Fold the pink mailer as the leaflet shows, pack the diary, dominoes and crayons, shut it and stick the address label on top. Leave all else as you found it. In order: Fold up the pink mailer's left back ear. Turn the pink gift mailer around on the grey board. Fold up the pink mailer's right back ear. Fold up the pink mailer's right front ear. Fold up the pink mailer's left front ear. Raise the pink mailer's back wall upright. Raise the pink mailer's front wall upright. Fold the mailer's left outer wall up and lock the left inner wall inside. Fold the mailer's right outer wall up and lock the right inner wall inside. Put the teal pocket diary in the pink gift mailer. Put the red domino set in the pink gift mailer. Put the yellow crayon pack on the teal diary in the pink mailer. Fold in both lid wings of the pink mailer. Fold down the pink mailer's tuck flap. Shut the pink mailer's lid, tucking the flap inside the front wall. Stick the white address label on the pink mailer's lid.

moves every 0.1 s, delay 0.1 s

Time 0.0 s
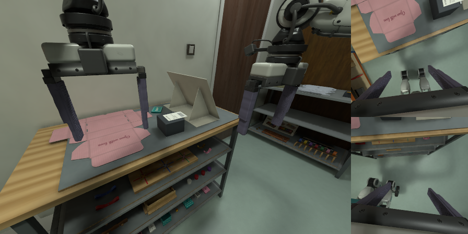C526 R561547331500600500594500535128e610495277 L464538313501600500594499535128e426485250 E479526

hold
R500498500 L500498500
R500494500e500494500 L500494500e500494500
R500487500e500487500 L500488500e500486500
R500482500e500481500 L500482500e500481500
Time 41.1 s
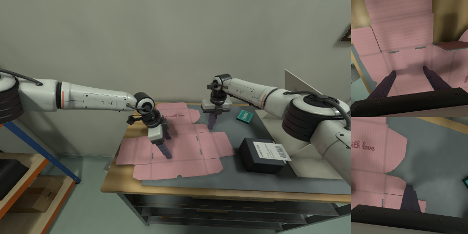C542 R546626371500600500600500510000e572545302 L492625338529596503491500600094e416529299 E500542

R495501501
hold
hold
R494501501
hold
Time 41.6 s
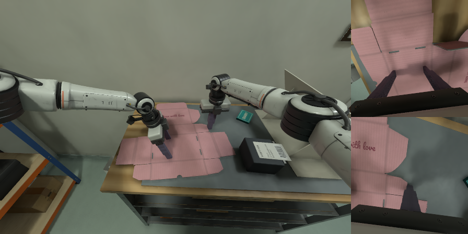C542 R545626371501600500600499509000e571545303 L492625338529596502491500600094e415529299 E500542

R493500501499500504500
R493500501499500508500
R494499500499499513500
R493498500498499516500
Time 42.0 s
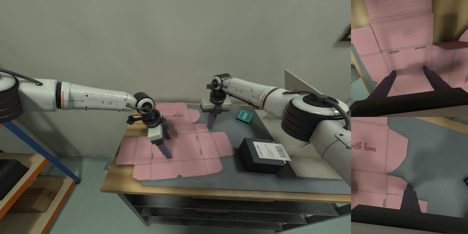C542 R545626371497600500600503509000e572545302 L492625338529596503491500600094e415529299 E500542

R493496500498500518500
R493494500498500519500
R492492500498500515500
R491489500499500509500
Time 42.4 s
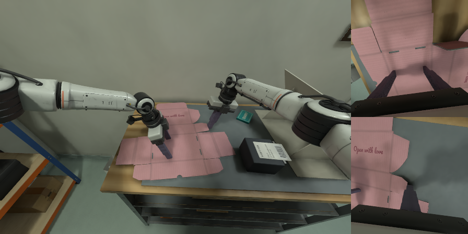C542 R544624371474596498596527509000e579547301 L492625338529596503491500600094e415529299 E500542

R489487500
R487486500e501498501
R485487500499499501500
R483490499
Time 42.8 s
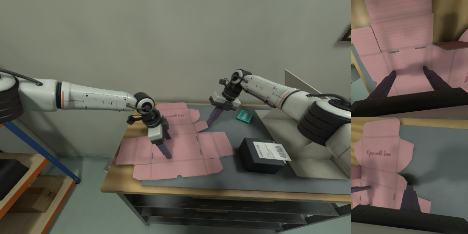C542 R542617371467594498594533508000e581546300 L492625338529596503491500600094e415529299 E500542

R481493499
R479496500
R476498500
R474500499
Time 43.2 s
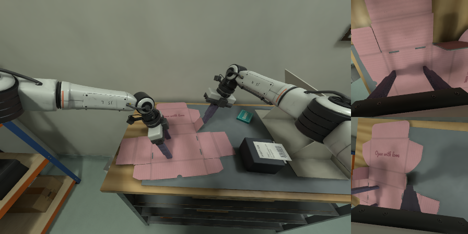C542 R534613370466594497594534509000e579545301 L492624338529596503491500600094e415529299 E500542

R473505499
R475510500
R478515500
R481518500
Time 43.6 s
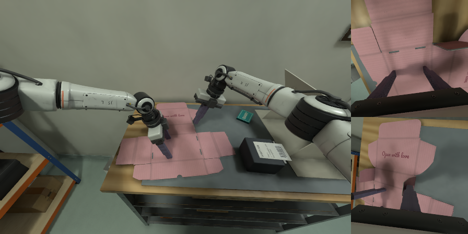C542 R523614369466594497594534509000e574545302 L492624338529596503491500600094e416529299 E500542

R485520500
R488519501
R493516501
R497511501
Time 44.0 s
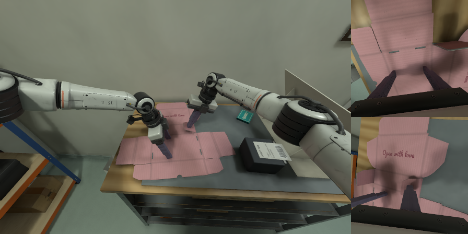C542 R516622368466594497594534509000e568549302 L492624338529596503491500600094e415529299 E500542

R499506502
R500503502
R501495502
R503485502
